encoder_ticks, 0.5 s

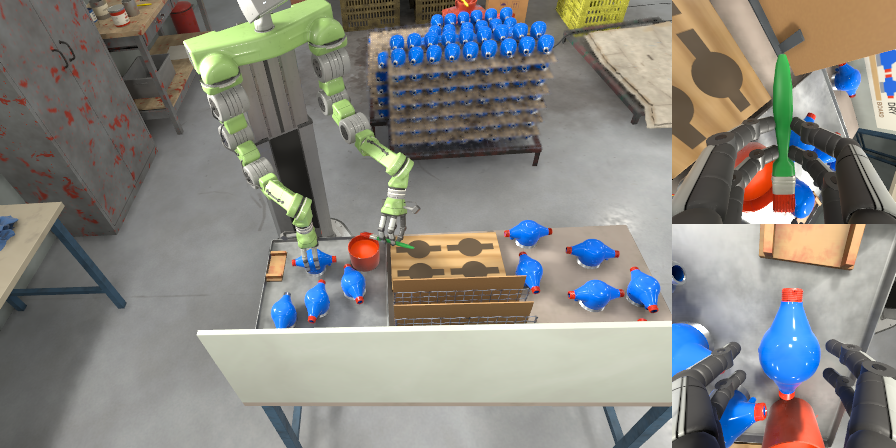R joints -8 -15 53 68 131 133 -19, 471 -143 92, 1 1 -100, -92 38 0, 95, tips 18 -56 147, 18 55 147, -18 55 147, -18 -54 147. L joints 1 -9 74 36 53 -90 142, 632 97 182, 41 -42 -81, 32 -76 56, 12, tips 18 12 146, 18 -16 146, -18 -11 145, -18 11 145. Torso joints 722. Base. Camera 1538 -411 1396, -65 23 -73, 45 88 -12
1961,1873,2654,2820,3542,3564,1832,95,18,-56,147,18,55,147,-18,55,147,-18,-54,147,2057,1942,2892,2460,2652,1020,3660,12,18,12,146,18,-16,146,-18,-11,145,-18,11,145,722,0,0,2048

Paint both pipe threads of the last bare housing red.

2021,1944,2757,2679,3495,3627,1482,112,18,-65,146,18,64,147,-18,64,147,-18,-64,147,2057,1941,2892,2460,2652,1019,3661,0,18,-20,126,17,30,114,-18,32,112,-18,-32,114,722,0,0,2048
